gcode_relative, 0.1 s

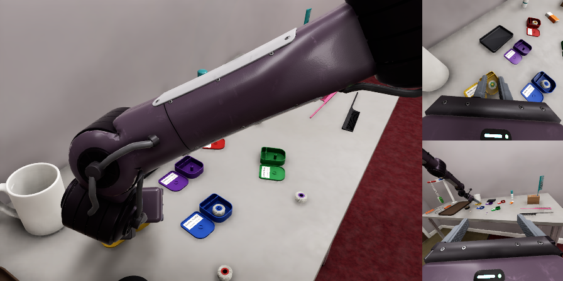R 326 -64 218, 39 91 -13, 91 -41 -12, 110. L 422 672 39, 68 -10 -73, -14 -99 0, 24. Camera -5 635 477, 79 -17 -59, -20 -98 1

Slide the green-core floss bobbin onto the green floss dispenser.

T2 G91 G1 X-0.3 Y0.1 Z-0.5
